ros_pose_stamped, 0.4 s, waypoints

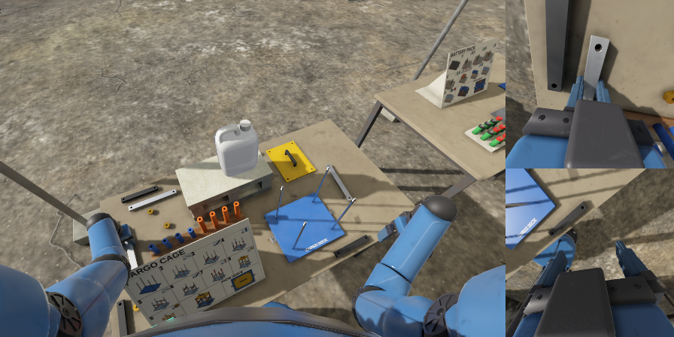R 370 -495 200, 0 0 -100, 0 -100 0, 94. L 404 522 14, 0 0 -100, 49 -87 0, 24. Base. Head 0 54. Camera 103 0 980, 58 0 -81, 0 -100 0
right_pose: {position: {x: 0.3704, y: -0.4954, z: 0.2005}, orientation: {x: 1.000, y: 0.000, z: 0.000, w: 0.000}}
right_gripper: {position: 0.0940}
left_pose: {position: {x: 0.4035, y: 0.5217, z: 0.0141}, orientation: {x: 0.967, y: 0.254, z: -0.001, w: 0.001}}
left_gripper: {position: 0.0237}
base: {forward: 0.0000, left: 0.0000, turn_left: 0.000}
head: {pan: 0.001, tilt: 0.948}

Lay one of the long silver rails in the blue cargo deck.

right_pose: {position: {x: 0.3704, y: -0.4955, z: 0.2005}, orientation: {x: 1.000, y: 0.000, z: 0.000, w: 0.000}}
left_pose: {position: {x: 0.4042, y: 0.5219, z: 0.0292}, orientation: {x: 0.967, y: 0.254, z: -0.001, w: 0.001}}
left_gripper: {position: 0.0005}
base: {forward: 0.0000, left: 0.0000, turn_left: 0.001}
